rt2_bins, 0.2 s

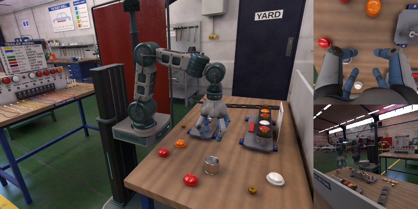R 489 -100 122, -1 1 -100, 71 71 0, 67, tips 0 -43 157, 43 0 157, 0 43 157, -43 0 157. Base. Camera 642 -802 524, -48 80 -35, 87 49 -7

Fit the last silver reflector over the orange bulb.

0 137 95 124 128 128 128 149 128 128 128 128 128 128 128 128 128 128 128 128 128 128 128
